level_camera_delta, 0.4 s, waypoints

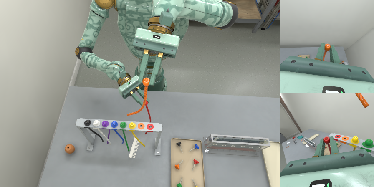R 17 739 393, 65 14 -75, -75 0 -66, 18. L 16 404 282, -26 52 -82, -95 1 31, 18. Base. Camera 1109, 0 86 51, 100 0 0

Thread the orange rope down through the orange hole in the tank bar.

R500500500500500500482 L504505499500500500482
